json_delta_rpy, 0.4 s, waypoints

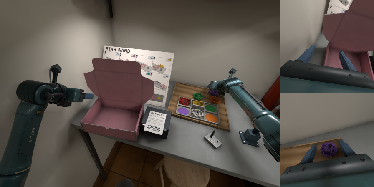R 692 -540 877, 72 -34 -61, -43 -90 -1, 74. L 571 201 984, 74 -21 -64, -28 -96 0, 80. Base. Head -6 38. Camera 115 -9 1327, 78 -8 -62, -11 -99 0

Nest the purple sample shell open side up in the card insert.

{"right": {"position": {"x": -0.7, "y": 0.1, "z": -22.5}, "rotation": {"roll": -0.1, "pitch": 0.0, "yaw": -0.2}}, "left": {"position": {"x": 0.1, "y": 0.1, "z": -0.3}}, "base": {"forward": -0.2, "left": -0.1, "turn_left": 0.0}}
